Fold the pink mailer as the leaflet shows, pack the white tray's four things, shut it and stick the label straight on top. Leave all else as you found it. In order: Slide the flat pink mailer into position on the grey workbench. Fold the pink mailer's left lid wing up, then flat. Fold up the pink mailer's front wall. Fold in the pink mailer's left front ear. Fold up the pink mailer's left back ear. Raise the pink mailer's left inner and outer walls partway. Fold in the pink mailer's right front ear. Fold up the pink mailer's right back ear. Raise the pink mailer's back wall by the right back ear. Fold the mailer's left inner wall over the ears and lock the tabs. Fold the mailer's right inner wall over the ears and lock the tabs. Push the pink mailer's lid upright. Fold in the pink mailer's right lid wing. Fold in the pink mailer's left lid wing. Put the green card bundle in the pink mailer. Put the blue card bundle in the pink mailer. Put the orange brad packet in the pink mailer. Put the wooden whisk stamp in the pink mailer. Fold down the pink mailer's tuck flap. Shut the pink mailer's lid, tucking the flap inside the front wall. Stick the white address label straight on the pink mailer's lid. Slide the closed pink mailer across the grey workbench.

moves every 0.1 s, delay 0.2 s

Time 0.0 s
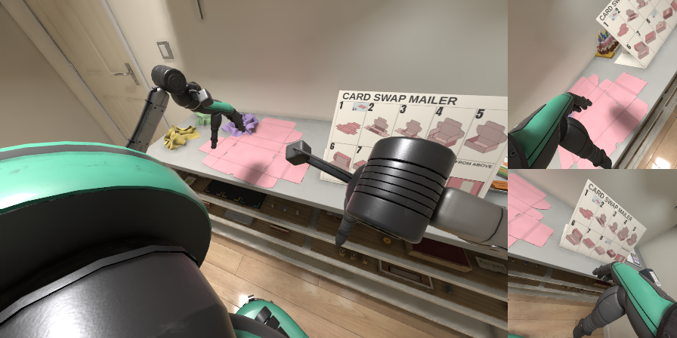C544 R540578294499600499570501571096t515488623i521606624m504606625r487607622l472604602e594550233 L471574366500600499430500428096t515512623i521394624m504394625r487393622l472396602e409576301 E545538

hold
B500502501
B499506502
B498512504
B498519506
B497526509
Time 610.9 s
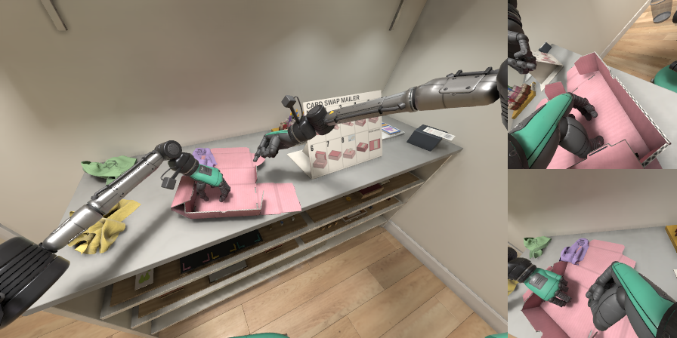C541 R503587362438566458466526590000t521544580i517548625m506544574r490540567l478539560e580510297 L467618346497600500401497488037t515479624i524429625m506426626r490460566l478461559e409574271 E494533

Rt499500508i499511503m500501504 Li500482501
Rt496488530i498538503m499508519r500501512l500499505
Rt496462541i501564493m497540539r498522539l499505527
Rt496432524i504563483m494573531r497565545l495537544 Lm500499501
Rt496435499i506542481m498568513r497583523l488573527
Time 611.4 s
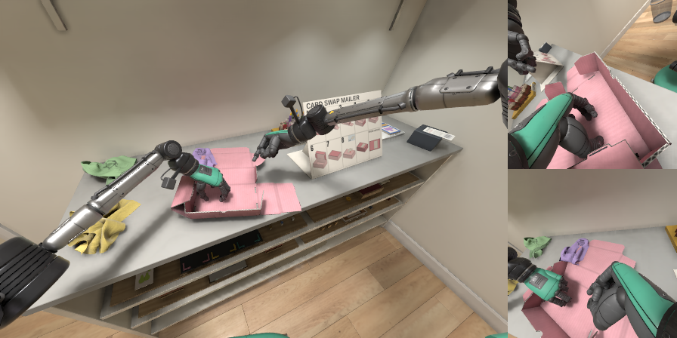C541 R503586362438566458466526590006t519539602i515573629m506548589r490540575l478538564e580510297 L467618346497600501401497488037t515479624i523428625m506427625r490460566l478461559e409574271 E494533

Rt498458485i504517488m503540496r500561499l494578495 Li501482501
Ri502508493m503520493l499546481 Lm500500501
Rt501494494r501512494l503513489
R500503503t501498497l501506493
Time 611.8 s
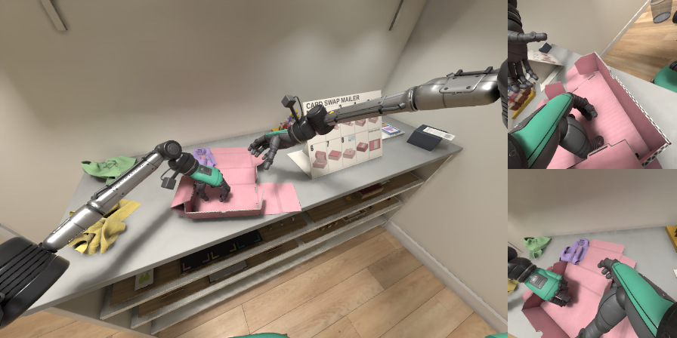C541 R503586362438566458466526590096t514467611i521626610m503622612r487622609l468616594e580510297 L467618346497600501401497488037t515479624i523428625m506427625r490460566l478461559e409574271 E494533

R500511503m500502499r500505497
R501521503 Li501481501
R501528504
R501530504 Lm500501501
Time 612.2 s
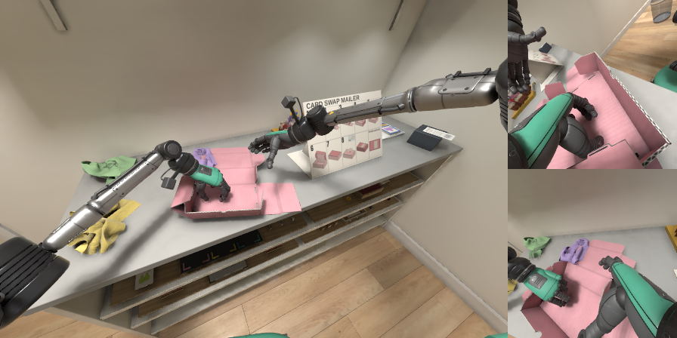C541 R503589362438566458466526590096t515464606i521629607m504630608r488631605l469625584e580513298 L467618346497600501401497488037t515479624i523428625m506427625r490460566l478461559e409574271 E494533

R500527500500501500500
R500522496500502500500
R501517491501502500500
R500512487502503500500
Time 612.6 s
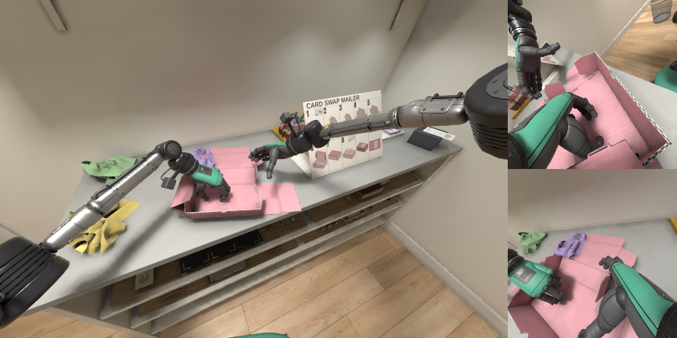C541 R503600361438566458467526591096t515464606i521630607m504630608r488631604l469625583e580519299 L467618346497600501401497488037t515479624i524428625m506427625r490460566l478461559e409574271 E494533

R500506484503503500500
R499502482504504500500 Li501480501
R498501481504504501500r500497502
R498502481503504501500m499498501r499495504
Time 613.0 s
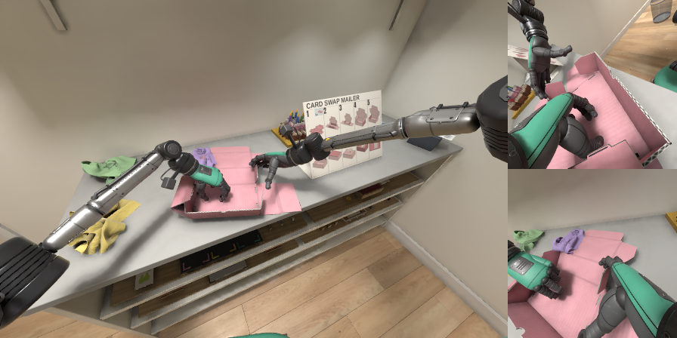C541 R503603356436568464470522593096t515464606i521630607m505632607r488634602l469625583e586518297 L467618346497600501401497488037t515479624i524428625m506427625r490460566l478461559e409574271 E494533

R498503487m498497501r499494505
R499503495r501495503 Lm500502501
Rm497496502 Lm500502500
Rr502496503
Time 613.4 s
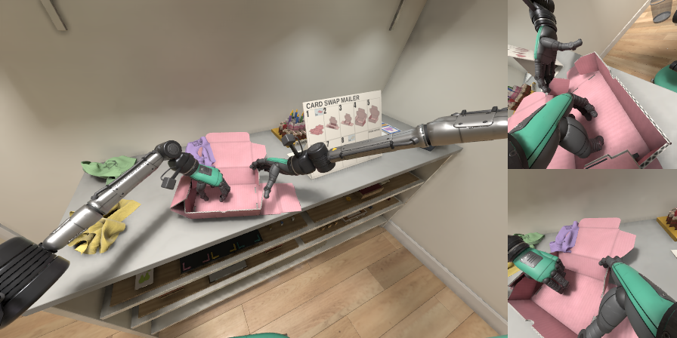C541 R502603350433569471475516596096t515464606i521630607m506632607r486632604l469625583e590517294 L467618346497600501401497488037t515479624i524428625m506427626r490460566l478461559e409574271 E494533

Rm496497502
Rm496497502 Lm499502500
Rm495496502r503496502
Li502480501
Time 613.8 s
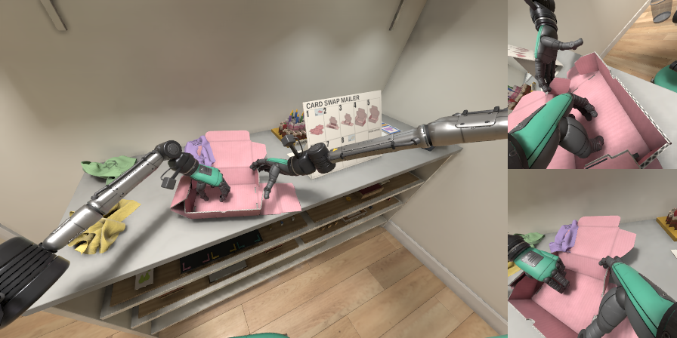C541 R502603350433569471475516596096t515464606i521630607m506631607r486631604l469625583e590517294 L467618346497600501401497488037t515479624i524428625m506427625r490460566l478461559e409574271 E494533

hold
Rm495497502r504497502 L500516500
Rm494497502 Lm501499500
Li501480501
R499504496499501500500
R499506489501502500500m494497502r505497503 Lm500499500
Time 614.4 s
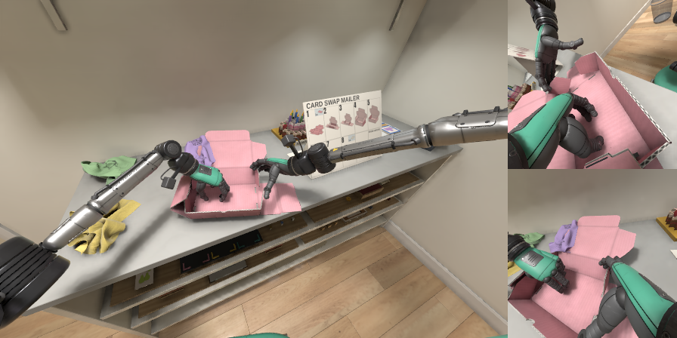C541 R502603350433569471475516596096t515464606i521630607m505631608r486631604l469625583e590517294 L467618346497600500401497487036t515479624i524427625m506429625r490460566l478461559e409574272 E494533

R498509484503504501500
R497512483503505501500m493497502
R496514484504506501500e518524493
R494515486505507501500r504494503e520534492 Li501481501
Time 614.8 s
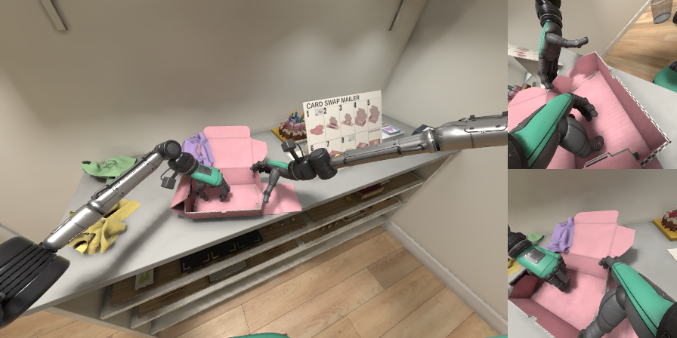C541 R502604346432570479480510597096t515464606i521630607m505631608r487632604l469625583e596520291 L467618346498600500401498487037t515479624i524427625m506428625r490460566l478461559e409574272 E494533

R494515489506509501500e520542490
R493515493508511501500m492497501e514545491
R495512497506509502500r504494503e508536493
R498508500502505502500
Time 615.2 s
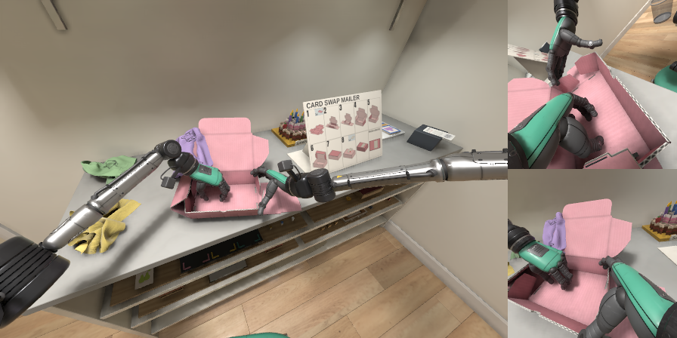C541 R500607341430571496492498600096t515464606i521630607m505630609r488632604l469625583e603536288 L467618346498600500401498487037t515479624i524427625m506428625r490460566l478461559e409574272 E494533

Rm492499500
hold
Rt499500500
Rm492501499
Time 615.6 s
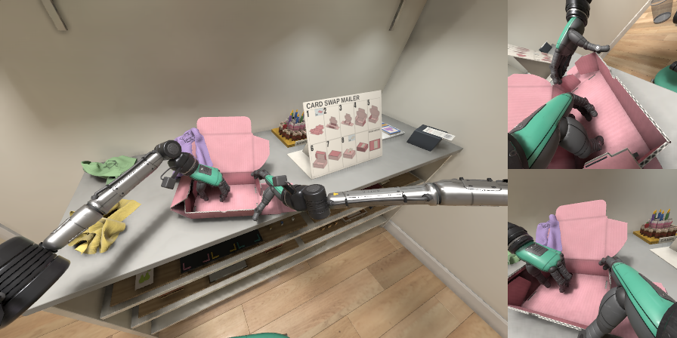C541 R499608340429571504498492600096t516463606i521630607m504628609r488630605l469625583e604540287 L467618346498600500401498487037t515479624i524427625m506428625r490460566l478461559e410574272 E494533

Li501482501
hold
Rm492501499
Ri500497503m496498502r502495504l501497504
R500503506498501500500i500491507m499492507r500491508l503492509
R500502509498502500500i500488509m499489509r500488510l503490510 Li500482501
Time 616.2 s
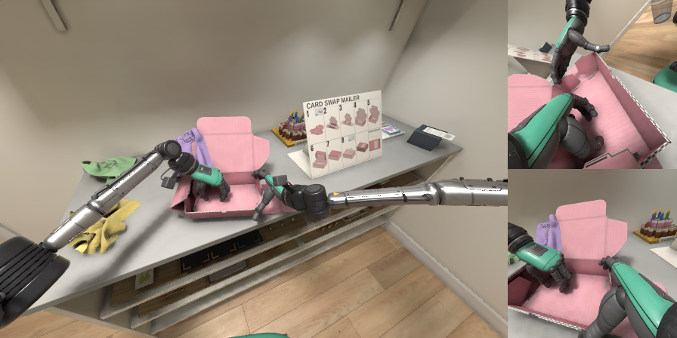C541 R499608340429570504498492600096t515463606i521629607m504629609r488631604l469625583e604540287 L467618346498600500401498487037t515479624i524427625m506428625r490460566l478461559e409574272 E494533

R500502511t500505504i500500499m499501499r500495504l501498502
R500502511498502501500
Rt500508506i500502498m497501498r501496502l500500501 Li501482501
R500504505i500498502
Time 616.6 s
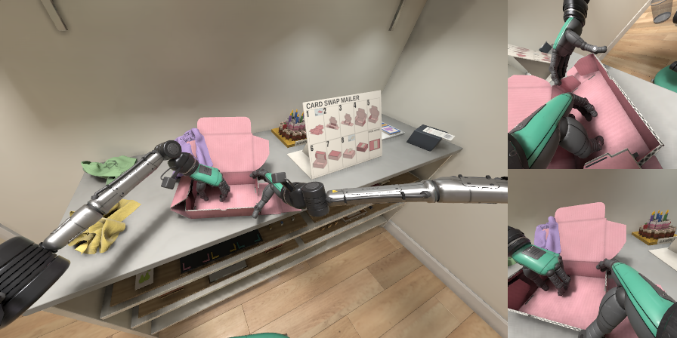C541 R499607343429571505500492600096t515465608i521622612m507625613r487625610l471618591e603540288 L467618346497600500401498487037t515479624i523427625m506428625r490460566l478461559e409574272 E494533

hold
Rt500503502
hold
Li501483501
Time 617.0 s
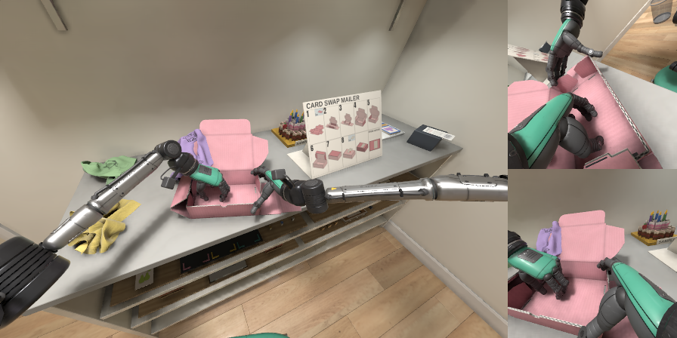C541 R499607344429570506501492600096t516470612i521622613m507625612r487624611l472615594e603539288 L467618346497600500401498487037t515479624i524427625m506428625r490460566l478461559e409574272 E494533

Rm497499501
hold
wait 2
L501505500t500502500i501480500m500497500
L501493500i501479500e497493503
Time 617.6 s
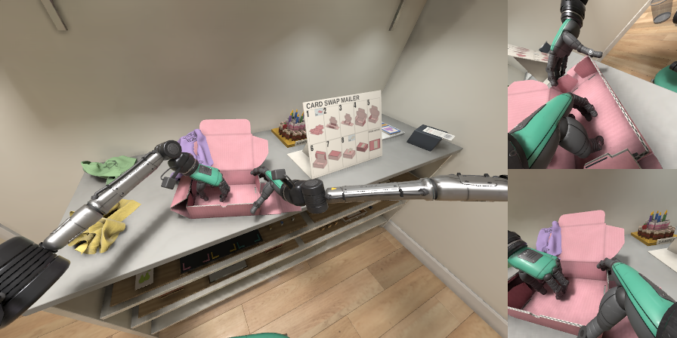C541 R499607344429570506501492600096t516471612i521622613m507625613r487624611l472615594e603539288 L467618346497600500401498487037t515479624i524427625m506428625r490460566l478461559e409574272 E494533

L503481501
L502470501500500501500i500504500
L501466500500501498500i499515500
Rt499502501 L499463501501501494500i499515500
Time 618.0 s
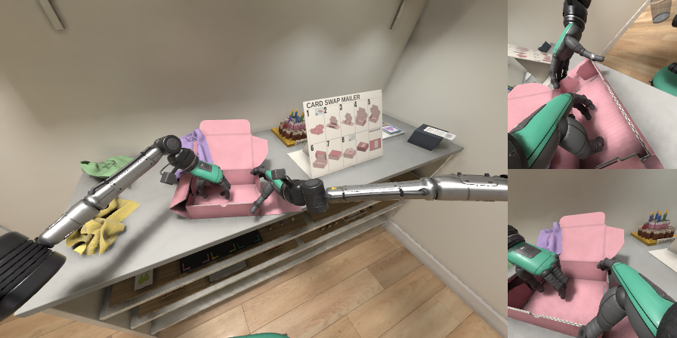C541 R499607344429570506501492600096t516471612i521622613m508625613r487624611l472615594e603539287 L467611345495600499401495488049t515481624i525409626m506425625r490460566l478461559e408571272 E494533

L498461501501502489500i500509500
L495460502501504485500i500504500
L489467502501504483500
L484477503501504482500
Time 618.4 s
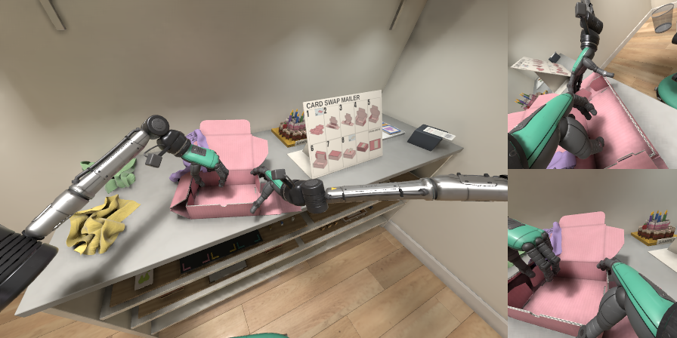C541 R499607344429570506501492600096t516472613i521622613m508625613r487624611l472615594e603539287 L467595346509600501401509491042t515481624i524424626m506425625r490460566l478461559e406569272 E494533

Rt499501501 L480486503500504481500
L478490503500503481500
L478492503500503481500
Rt499501501i500499501m496498501r501496503 L481492503501503483500
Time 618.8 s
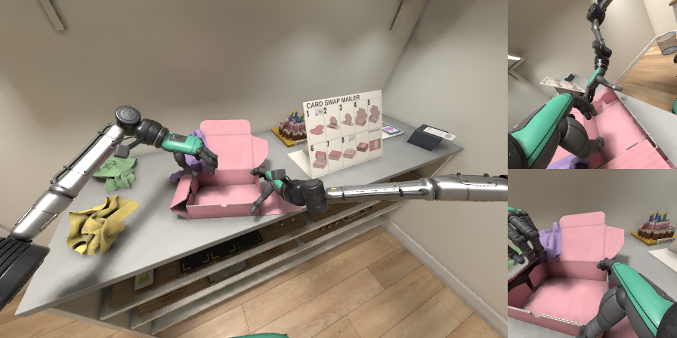C541 R499607344429570506501492600096t516472613i521622613m508625613r487624611l472615594e603539287 L460587347535594501407535496041t515481624i524425626m506425625r490460566l478461559e404570270 E494533

L489496502500502489500
Rt499502501r501495503 L496499501500501496500
Rt499502501i500498501m496497502r501494503l500499500
Rt499503502i500497502m496496503r501493504l500499501
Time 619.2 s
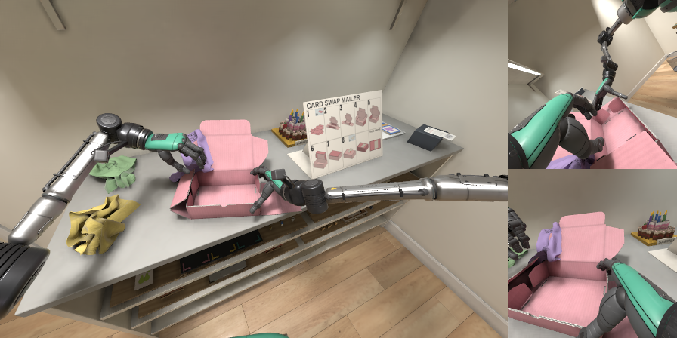C541 R499607344429570506501492600096t516473614i521621614m508624613r487624612l472615594e603539287 L456585348551586501414551499041t515481624i524425626m506425625r490460566l478461559e405571270 E494533

Rt499503502l500499501 L498500500t500504501i500497500m500497500
Rm496496502 L488501497500500496500t500509501i500491500m500491500
Rt499504502i500499501r501494503l500499501 L477502494500500492500t500514500i500486500m500486500
Ri500499501m496497502r501494503 L467506492500500488500t500515500i500486500m500486500
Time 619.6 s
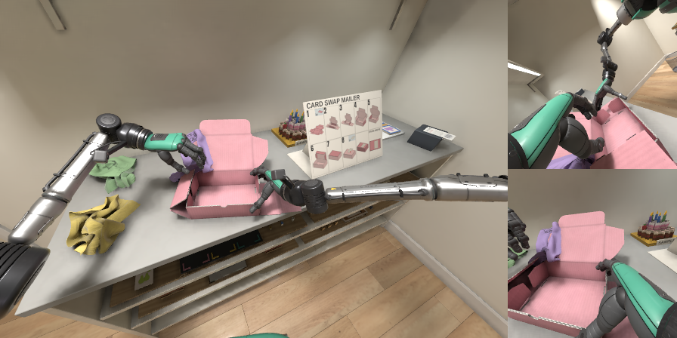C541 R499607344429570507501492600096t516475616i521618616m508622615r487621613l472613596e603539287 L454584347552585501415552499049t515485625i524421626m506421625r490460566l478461559e404571269 E494533

Ri500498501m496497502 L464510491499500486500e492504490
Rt500503501m496496502r501493504l500499501 L474518492499501487500
Rt500503501i500498501m496496502 L486525495500501491500
L496527498
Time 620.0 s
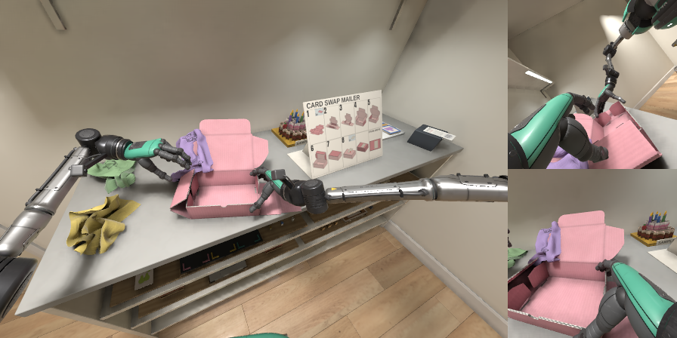C541 R499607344429570507501491600096t516477617i521616617m509621616r486620614l472612597e603539287 L442588343566575501425566499078t515500625i524407626m506407625r490460566l478461559e402573265 E494533

Rr501494503l500499501 L500526500500500499500
R499505499t499502501m495497502 L502523501
Rt499502501i499499501r501494503 L504521501499500501500
Rm495496502l500499501 L508515501500500503500
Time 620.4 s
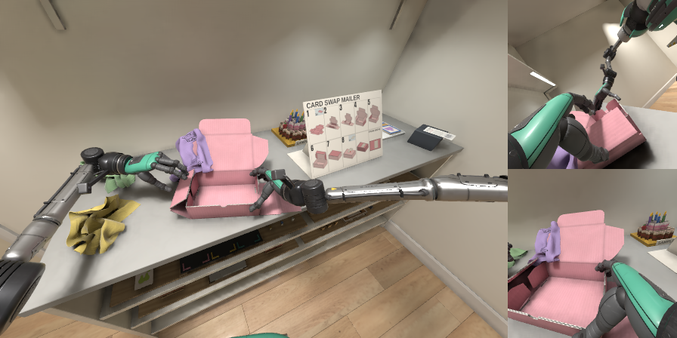C541 R499607344429570507501491600096t516479617i521615618m509620617r486619616l472611598e603539287 L441598343570572501428570500078t515500625i524407626m506407625r490460566l478461559e405576266 E494533

Rt500502501i500498501r501494503 L513510501500500504500
Rt500503501m495496502r502493503l500498501 L510504501
hold
Rt500502501i500499501m495496502
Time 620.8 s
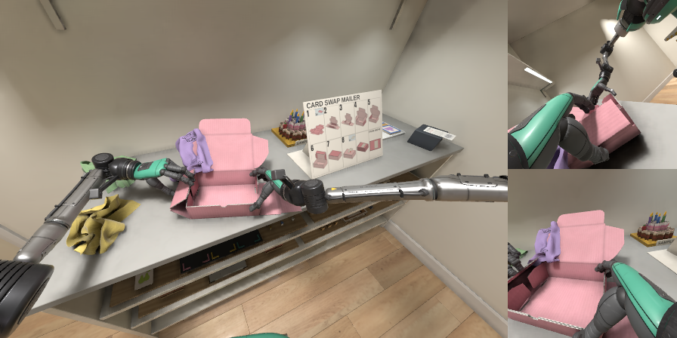C541 R499607344429570507501491600096t515481618i521613619m509619618r486618616l472609599e603539287 L445603343567574500426567499078t515500625i524407626m506407625r490460566l478461559e406577266 E494533

Rt500503501
Rt500501501
Rt500500501r502493503l500499501
Rt500499500m495497502
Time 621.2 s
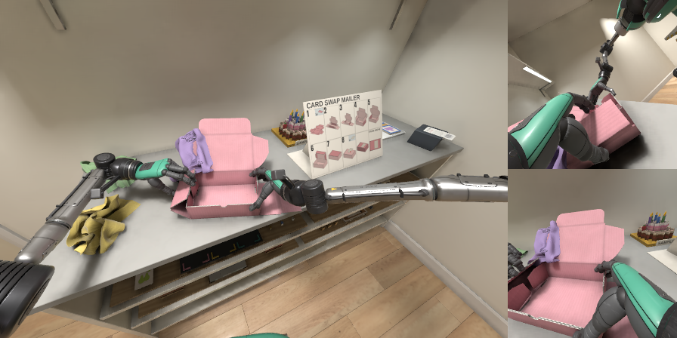C541 R499607344429570507501491600096t515482619i521613620m509618618r486617617l472608599e603540287 L445603343567574501426567499078t515500625i524407626m506407625r490460566l478461559e406577266 E494533

R499505498
R499505496r502493503l500499501
R499505495t501499500i500501500 L505498501500500503500
L512495501500500509500
L518493501500500513500
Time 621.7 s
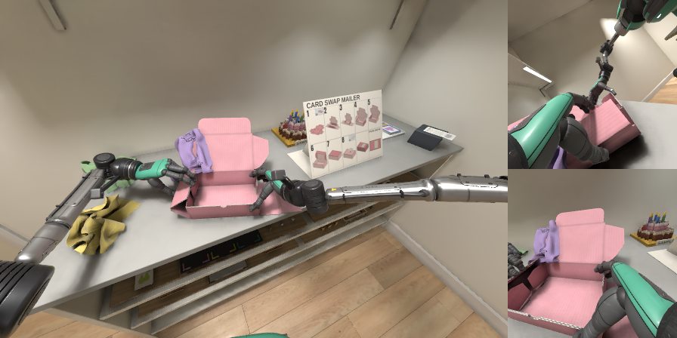C541 R499607343429570507501491600096t515481619i521612620m509617619r486616617l472607600e604540286 L445603343567575501425567499078t515500625i524407626m506407625r490460566l478461559e406577265 E494533

Rm495497502r502493503 L519493501500500514500t500499500
Rl500499501 L519496501500499514500
L519498501500499515500t500498500e496493502
Ri500499500r502493503 L514499501500500511500t500497500e497493503
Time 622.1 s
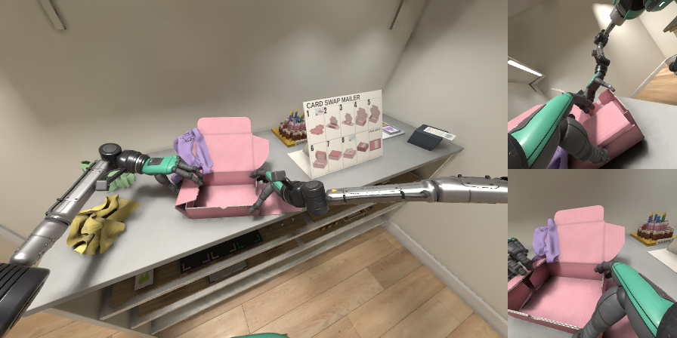C541 R499607343429570507501491600096t515480619i521613620m509617620r485615618l472607601e604540286 L451601343552585500415552499079t515501624i524407626m506407625r490460566l478461559e404577265 E494533

Rm495497501 L507499501500500505500
Lt500496500
Lt500495500
hold
